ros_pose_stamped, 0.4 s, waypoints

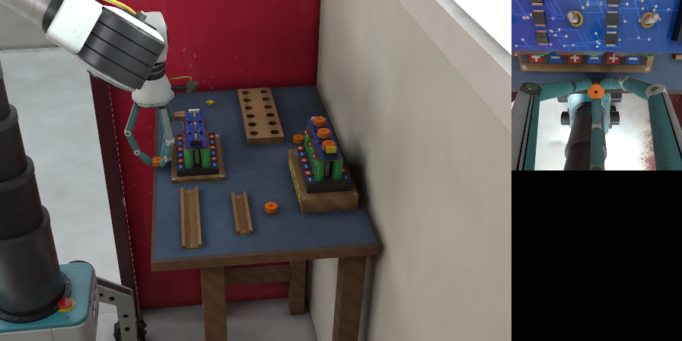R 352 -45 16, 0 0 -100, -50 -86 0, 19, tips 0 -15 199, 11 6 199, -17 10 199. Camera 410 -1320 804, 10 83 -55, 99 -12 -1
pose: {position: {x: 0.3517, y: -0.0446, z: 0.0159}, orientation: {x: -0.966, y: 0.260, z: 0.001, w: 0.001}}
gripper: {position: 0.0188}
thumb: {thumb_x: 0.0000, thumb_y: -0.0148, thumb_z: 0.1989}
index: {index_x: 0.0112, index_y: 0.0062, index_z: 0.1994}
middle: {middle_x: -0.0173, middle_y: 0.0098, middle_z: 0.1991}

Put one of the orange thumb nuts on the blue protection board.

pose: {position: {x: 0.3622, y: -0.0423, z: 0.0694}, orientation: {x: -0.969, y: 0.247, z: 0.002, w: 0.001}}
gripper: {position: 0.0037}
thumb: {thumb_x: 0.0000, thumb_y: -0.0100, thumb_z: 0.1970}
index: {index_x: 0.0043, index_y: 0.0026, index_z: 0.1964}
middle: {middle_x: -0.0099, middle_y: 0.0059, middle_z: 0.1970}
